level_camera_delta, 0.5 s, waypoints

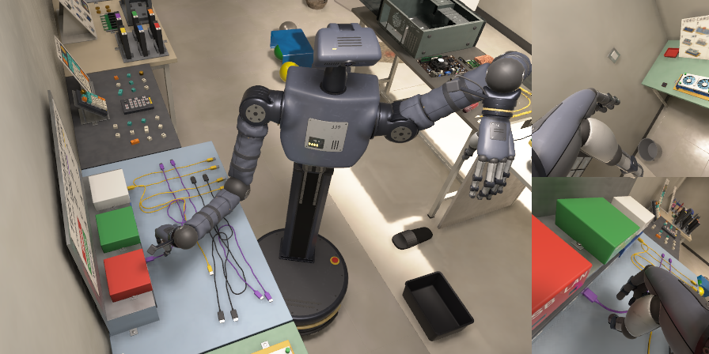R -286 1328 860, -16 99 -2, -56 -8 83, 14, tips 14 27 124, 15 68 125, 6 44 72, -10 40 65, -21 39 59. L 501 719 688, 0 100 0, 11 0 99, 96, tips 15 12 123, 21 -106 124, 4 -106 125, -13 -107 122, -28 -104 102. Base. Camera 1423, 4 74 67, 100 -5 0

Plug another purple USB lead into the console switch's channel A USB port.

R631492469501433496499t500500500i500499500m500500502r500500501l500500500 L500500500
